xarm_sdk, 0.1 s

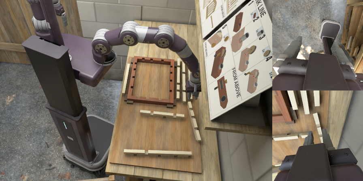R 198 -684 148, 0 -8 -100, 45 -89 7, 30. L 280 302 301, 0 0 -100, 0 -100 0, 94. Base. Camera -745 -743 1302, 57 26 -78, 44 -90 2
right.set_servo_cartesian([198.3, -683.6, 148.2, 175.7, 2.2, 26.7])
right.set_gripper_position(270)
left.set_servo_cartesian([280.0, 302.2, 300.7, -179.8, -0.2, 0.0])
left.set_gripper_position(850)
base.move(0.0, 0.0, 0.0)

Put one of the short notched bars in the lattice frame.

right.set_servo_cartesian([152.0, -718.3, 111.9, 174.8, 2.7, 28.1])
left.set_servo_cartesian([280.0, 302.1, 300.6, -179.7, -0.1, 0.0])
